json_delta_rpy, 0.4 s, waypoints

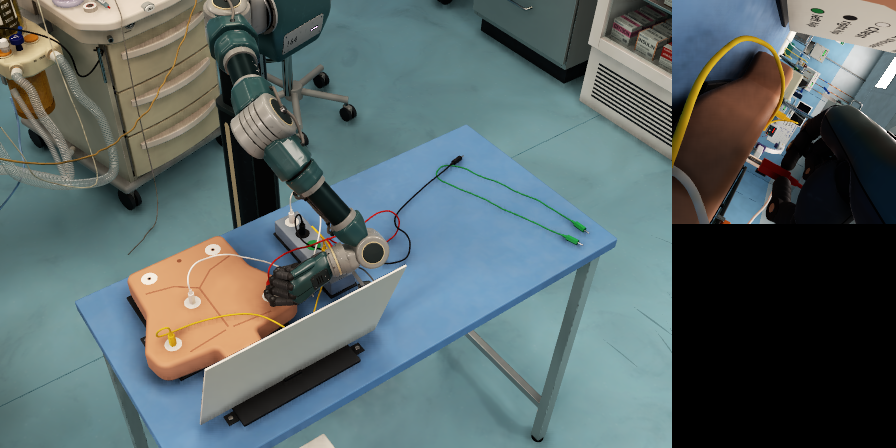R 435 -462 98, -91 -36 -22, 38 -93 -5, 1, tips 18 35 106, 19 57 107, 7 46 62, -10 43 56, -23 42 51. Base. Camera 1288 -1212 1340, -48 54 -69, 76 66 -1

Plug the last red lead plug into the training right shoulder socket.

{"arm": {"position": {"x": -0.8, "y": 0.4, "z": -5.6}, "rotation": {"roll": -0.2, "pitch": 0.1, "yaw": 0.0}, "grip": 0.00, "thumb": {"thumb_x": 0.9, "thumb_y": 13.0, "thumb_z": -6.0}, "index": {"index_x": 3.0, "index_y": -13.0, "index_z": -9.0}, "middle": {"middle_x": 0.0, "middle_y": 0.0, "middle_z": 0.1}, "ring": {"ring_x": -0.5, "ring_y": -0.4, "ring_z": -0.7}, "little": {"little_x": 0.3, "little_y": -0.1, "little_z": 0.1}}, "base": {"forward": 0.0, "left": 0.1, "turn_left": 0.0}}
